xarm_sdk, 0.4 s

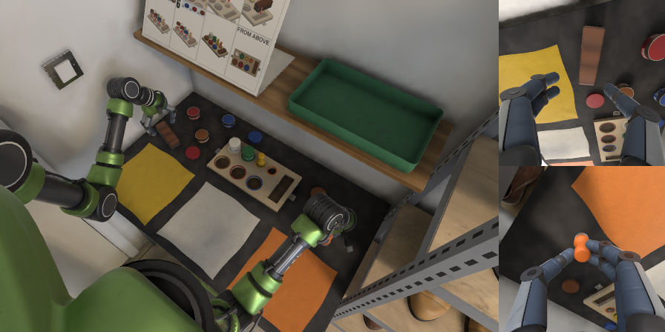R 529 -334 94, 0 0 -100, -78 62 0, 14, tips 0 -17 145, 12 14 146, -12 13 146. L 522 370 111, 0 0 -100, 96 -28 0, 66, tips 0 42 145, 12 -41 147, -12 -41 147. Base. Camera 131 -308 991, 43 30 -85, 59 -80 1
right.set_servo_cartesian([529.2, -334.3, 93.7, -179.8, -0.1, -128.3])
right.set_gripper_position(93)
right.move_thumb(0.0, -17.2, 144.9)
right.move_index(11.5, 13.8, 146.4)
right.move_middle(-11.5, 13.4, 146.2)
left.set_servo_cartesian([521.9, 370.0, 111.1, 179.9, -0.1, 74.0])
left.set_gripper_position(443)
left.move_thumb(0.0, 41.9, 145.3)
left.move_index(11.5, -40.9, 146.5)
left.move_middle(-11.5, -40.9, 146.5)
base.move(0.0, 0.0, 0.0)

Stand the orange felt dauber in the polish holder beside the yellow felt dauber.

right.set_servo_cartesian([563.6, -258.3, 102.1, -180.8, 0.0, -118.5])
right.set_gripper_position(0)
right.move_thumb(0.0, -11.1, 142.8)
right.move_index(11.5, 8.8, 144.6)
right.move_middle(-11.5, 9.1, 144.5)
left.set_gripper_position(446)
left.move_thumb(0.0, 42.1, 145.3)
left.move_index(11.5, -41.3, 146.6)
left.move_middle(-11.5, -41.3, 146.6)
base.move(-0.2, -0.1, 0.0)
